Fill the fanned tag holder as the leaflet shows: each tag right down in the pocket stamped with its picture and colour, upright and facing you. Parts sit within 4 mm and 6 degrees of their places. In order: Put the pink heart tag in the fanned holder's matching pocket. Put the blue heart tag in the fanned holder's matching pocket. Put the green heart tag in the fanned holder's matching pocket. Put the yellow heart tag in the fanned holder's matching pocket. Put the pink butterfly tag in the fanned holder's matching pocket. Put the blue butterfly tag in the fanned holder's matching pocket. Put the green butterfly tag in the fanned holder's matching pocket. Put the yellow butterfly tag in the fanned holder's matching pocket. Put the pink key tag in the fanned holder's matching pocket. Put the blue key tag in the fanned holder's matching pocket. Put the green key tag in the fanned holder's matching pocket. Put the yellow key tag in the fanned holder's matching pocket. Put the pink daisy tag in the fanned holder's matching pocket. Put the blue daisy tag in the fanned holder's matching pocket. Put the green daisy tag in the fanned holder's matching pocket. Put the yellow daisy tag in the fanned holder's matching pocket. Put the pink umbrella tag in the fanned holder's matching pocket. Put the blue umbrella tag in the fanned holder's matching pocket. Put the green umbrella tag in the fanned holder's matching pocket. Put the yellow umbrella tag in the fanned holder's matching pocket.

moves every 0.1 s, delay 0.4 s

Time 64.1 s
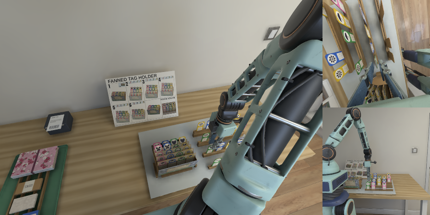C545 R563665352500600500526500404020e558518306 E485545

R500500500500500500480
hold
hold
hold
hold
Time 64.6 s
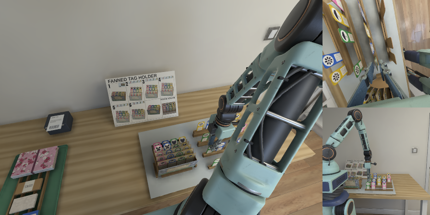C545 R563668352500600500526500404020e559520310 E485545

hold
R500487500
R499474500
R497462501499500500500
R493456503497500500500
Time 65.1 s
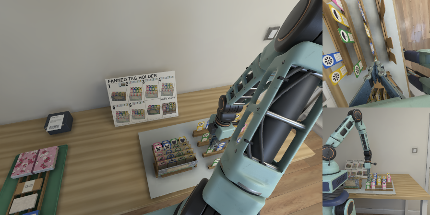C545 R563668352500600500526500404000e559520310 E485545

R483457507493500499500
R472466510489500498500
R462478515486500496500
R456490517484500496500
R453498518483500496500
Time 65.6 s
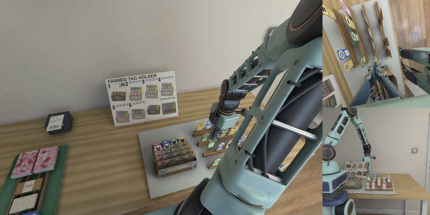C545 R561650353501600498526498404000e553513299 E485545

R454502518484500496500
R453504517484500496500
R453505516484500496500
R455509513484501496500
R461514508486501496500
